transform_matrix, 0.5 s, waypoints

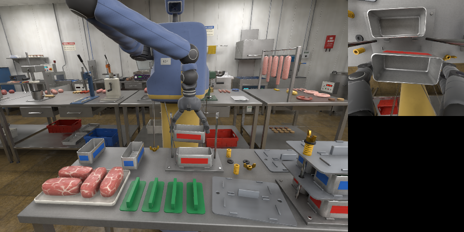R 434 114 142, -8 0 -100, -2 -100 0, 152, tips 0 -90 177, 15 90 177, -15 90 177. Base. Camera 1257 167 485, -94 -15 -31, -15 99 -2
matrix: 0.997 -0.023 -0.075 0.434 -0.022 -1.000 0.003 0.114 -0.075 -0.001 -0.997 0.142; gripper: 0.152; thumb: 0.000 -0.090 0.177; index: 0.015 0.090 0.177; middle: -0.015 0.090 0.177
base: 0.000 0.000 0.000

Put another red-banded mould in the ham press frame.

matrix: 0.994 0.081 -0.077 0.452 0.081 -0.997 0.002 0.134 -0.077 -0.008 -0.997 0.086; gripper: 0.143; thumb: 0.000 -0.065 0.183; index: 0.015 0.071 0.183; middle: -0.015 0.071 0.183
